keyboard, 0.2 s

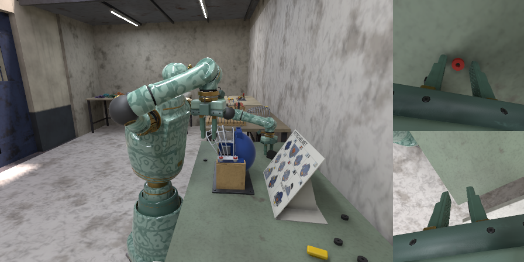R 38 211 738, 1 100 0, 93 0 -37, 27. L 492 555 1464, 0 100 -1, 92 0 40, 38. Base. Camera 1327, 0 26 97, 100 2 0

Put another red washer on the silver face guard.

-
